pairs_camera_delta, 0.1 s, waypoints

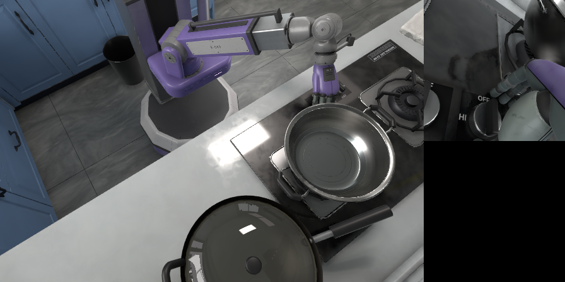R 360 -135 877, 3 42 91, 17 89 -42, 60, tips 15 10 122, 21 85 123, 4 85 123, -13 86 120, -27 87 105. Camera 1574, -3 -42 -91

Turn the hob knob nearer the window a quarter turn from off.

position x=+0 y=+1 z=+3 rotation rx=-0.1 ry=+0.0 rz=+0.0 grip=-1 thumb thumb_x=+0 thumb_y=+1 thumb_z=+0 index index_x=+0 index_y=-1 index_z=+0 middle middle_x=+0 middle_y=-1 middle_z=+0 ring ring_x=+0 ring_y=+0 ring_z=+0 little little_x=+1 little_y=+0 little_z=+0
